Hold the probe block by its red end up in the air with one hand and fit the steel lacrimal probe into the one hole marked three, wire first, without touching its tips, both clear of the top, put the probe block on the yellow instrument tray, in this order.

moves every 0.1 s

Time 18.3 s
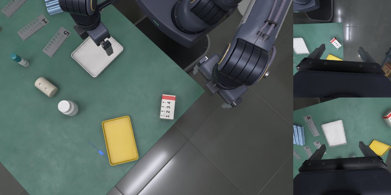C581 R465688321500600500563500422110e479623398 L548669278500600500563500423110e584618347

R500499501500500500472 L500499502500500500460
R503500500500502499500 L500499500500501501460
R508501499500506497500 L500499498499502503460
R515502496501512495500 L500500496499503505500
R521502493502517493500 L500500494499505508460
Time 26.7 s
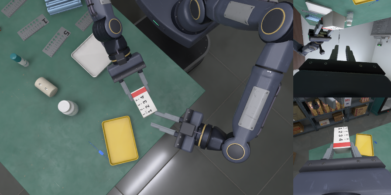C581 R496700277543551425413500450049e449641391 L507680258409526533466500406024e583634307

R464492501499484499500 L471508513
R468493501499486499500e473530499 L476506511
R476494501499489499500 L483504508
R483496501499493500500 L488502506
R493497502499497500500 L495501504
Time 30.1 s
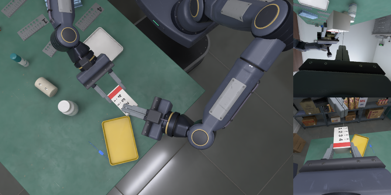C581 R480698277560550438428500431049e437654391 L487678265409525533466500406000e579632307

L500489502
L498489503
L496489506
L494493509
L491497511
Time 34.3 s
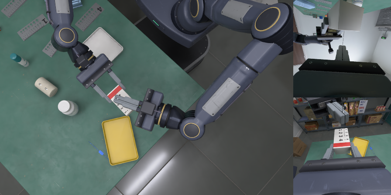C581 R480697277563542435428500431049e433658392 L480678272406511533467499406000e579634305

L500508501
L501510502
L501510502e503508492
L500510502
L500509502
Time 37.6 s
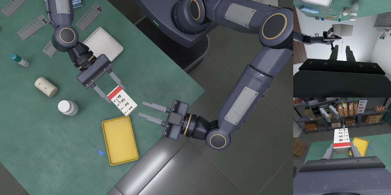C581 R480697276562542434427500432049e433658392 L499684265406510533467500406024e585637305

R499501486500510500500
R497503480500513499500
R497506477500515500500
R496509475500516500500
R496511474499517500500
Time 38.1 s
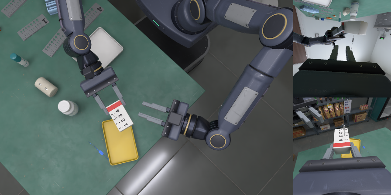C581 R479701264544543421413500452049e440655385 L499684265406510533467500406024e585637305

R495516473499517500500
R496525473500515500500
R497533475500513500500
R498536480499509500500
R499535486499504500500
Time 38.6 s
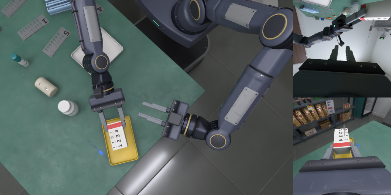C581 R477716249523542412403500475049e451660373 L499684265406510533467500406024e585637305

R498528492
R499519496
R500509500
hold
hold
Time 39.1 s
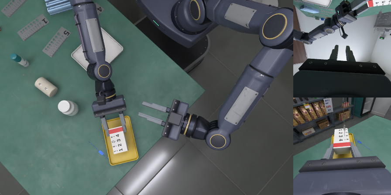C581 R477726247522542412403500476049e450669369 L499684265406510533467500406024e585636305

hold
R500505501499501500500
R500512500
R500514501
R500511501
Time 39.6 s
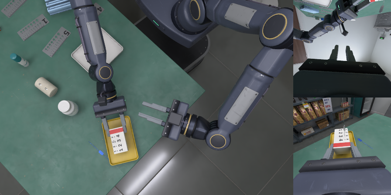C581 R477730246521542412403500477049e449673368 L499684265406510533467500406024e585637305

R501507502
R501505502500501501500
hold
R500499501
hold
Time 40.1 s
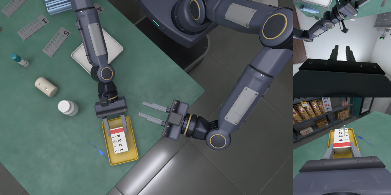C581 R477733246520542412403499478049e449674368 L499684265406510533467499406024e585637305

hold
R500499501500500500520
hold
hold
R501499502
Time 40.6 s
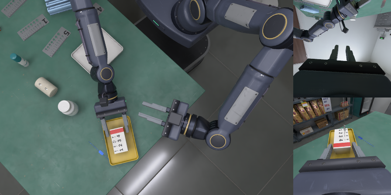C581 R477733246520542412403499478069e449675368 L499684265406510533467500406024e585637305

hold
hold
R500498502
R499493504
R499486506
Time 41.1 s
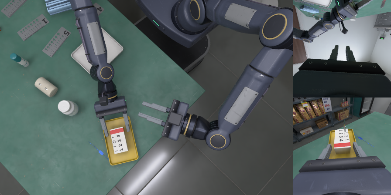C581 R476731247520542412403499478069e448673368 L499684265406510533467500406024e585637305

R499477508
R499470511
R498468512
R498470511
R498477509
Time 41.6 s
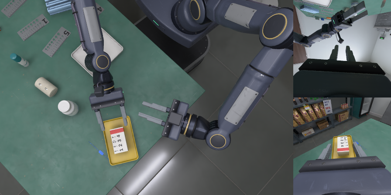C581 R475716252520542412403499478069e449660374 L499684265406510533467499406024e585637305

R499485506
R500492503
R500496502
hold
hold
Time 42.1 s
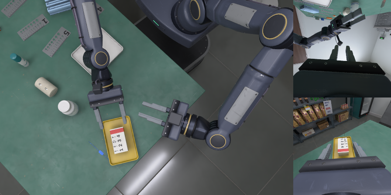C581 R475714253520542412403499478069e450657376 L499684265406510533467500406024e585637305

hold
hold
hold
hold
hold
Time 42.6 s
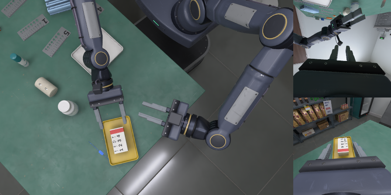C581 R475714253520542412403499478069e450657376 L499684265406510533467500406024e585637305

done
